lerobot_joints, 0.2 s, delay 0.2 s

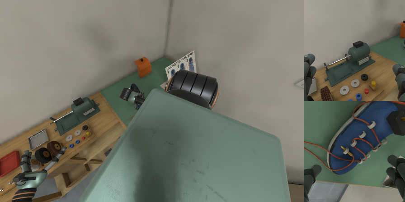R joints -3 16 97 -10 -97 78, 391 -428 923, -4 -44 -90, 20 -88 42, 113, tips 0 -66 146, 12 64 147, -12 64 147. L joints 5 12 87 86 -53 -1, 588 134 1075, 62 -76 -19, -78 -59 -20, 126, tips 0 75 145, 12 -74 147, -12 -74 147. Torso joints 901. Base. Head -62 57. Camera 85 -62 1649, 25 -48 -84, -89 -46 0
{"right_j1.pos": -3.2, "right_j2.pos": 16.4, "right_j3.pos": 97.2, "right_j4.pos": -9.6, "right_j5.pos": -96.7, "right_j6.pos": 78.5, "right_grip.pos": 89, "right_thumb_x.pos": 0.0, "right_thumb_y.pos": -65.9, "right_thumb_z.pos": 146.2, "right_index_x.pos": 11.5, "right_index_y.pos": 63.8, "right_index_z.pos": 147.1, "right_middle_x.pos": -11.5, "right_middle_y.pos": 63.7, "right_middle_z.pos": 147.1, "left_j1.pos": 4.7, "left_j2.pos": 11.8, "left_j3.pos": 87.0, "left_j4.pos": 86.4, "left_j5.pos": -52.8, "left_j6.pos": -1.2, "left_grip.pos": 100, "left_thumb_x.pos": 0.0, "left_thumb_y.pos": 75.1, "left_thumb_z.pos": 145.4, "left_index_x.pos": 11.5, "left_index_y.pos": -74.1, "left_index_z.pos": 146.5, "left_middle_x.pos": -11.5, "left_middle_y.pos": -74.1, "left_middle_z.pos": 146.5, "t1.pos": 901.1, "forward.pos": 0.0, "left.pos": 0.0, "turn_left.pos": 0.0, "pan.pos": -62.4, "tilt.pos": 57.2}

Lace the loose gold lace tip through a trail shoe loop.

{"right_j1.pos": -1.7, "right_j2.pos": 15.0, "right_j3.pos": 95.7, "right_j4.pos": -12.4, "right_j5.pos": -97.2, "right_j6.pos": 57.5, "right_grip.pos": 69, "right_thumb_x.pos": 0.0, "right_thumb_y.pos": -55.4, "right_thumb_z.pos": 145.7, "right_index_x.pos": 11.5, "right_index_y.pos": 46.8, "right_index_z.pos": 146.8, "right_middle_x.pos": -11.5, "right_middle_y.pos": 46.3, "right_middle_z.pos": 146.7, "left_j1.pos": 4.7, "left_j2.pos": 11.8, "left_j3.pos": 87.1, "left_j4.pos": 86.4, "left_j5.pos": -52.8, "left_j6.pos": -1.2, "left_grip.pos": 100, "left_thumb_x.pos": 0.0, "left_thumb_y.pos": 75.2, "left_thumb_z.pos": 145.4, "left_index_x.pos": 11.5, "left_index_y.pos": -74.1, "left_index_z.pos": 146.5, "left_middle_x.pos": -11.5, "left_middle_y.pos": -74.1, "left_middle_z.pos": 146.5, "t1.pos": 901.1, "forward.pos": 0.0, "left.pos": 0.0, "turn_left.pos": 0.0, "pan.pos": -62.3, "tilt.pos": 57.2}
